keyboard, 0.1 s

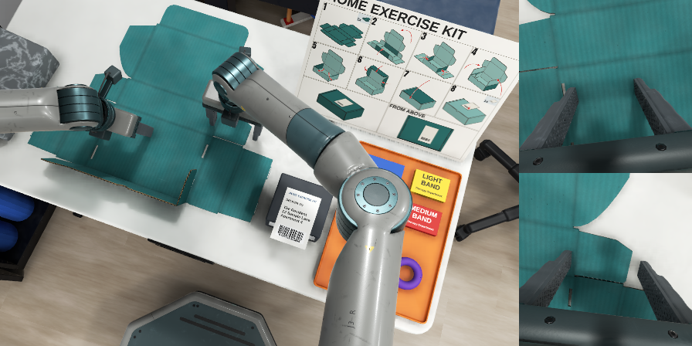R -57 1004 389, -7 100 2, 94 7 -33, 95. L -302 1009 395, 9 96 25, 94 0 -33, 80. Base. Camera 1767, 0 96 27, 100 0 0

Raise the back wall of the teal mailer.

R> a4 f1 w2
